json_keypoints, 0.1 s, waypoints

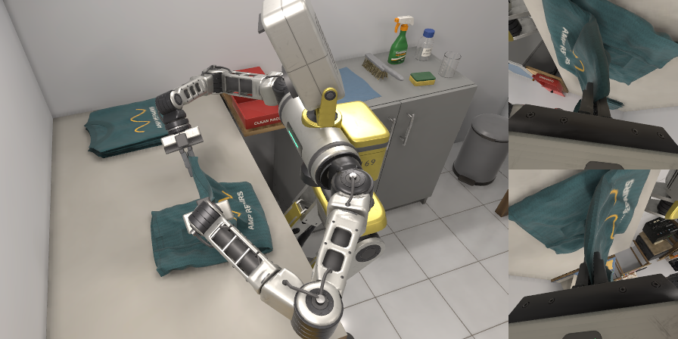R 378 -89 955, -16 63 -76, -98 -4 18, 5. L 361 78 947, -10 -68 -73, 98 4 -17, 3. Base. Camera 420 778 1748, -18 -71 -68, -97 25 -1
{"right": {"points": [397.7, -164.8, 1046.2, 390.3, -88.2, 953.2, 366.1, -89.1, 957.7]}, "left": {"points": [372.8, 159.1, 1034.3, 372.4, 78.2, 944.9, 349.6, 77.3, 948.8]}, "base": [0.0, 0.0, 0.000]}

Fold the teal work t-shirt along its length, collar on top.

{"right": {"points": [401.1, -162.8, 1046.4, 393.4, -86.8, 953.0, 368.0, -87.7, 957.9]}, "left": {"points": [376.2, 158.2, 1034.4, 372.8, 77.7, 945.0, 353.1, 76.9, 948.7]}, "base": [-0.1, 0.0, 0.000]}
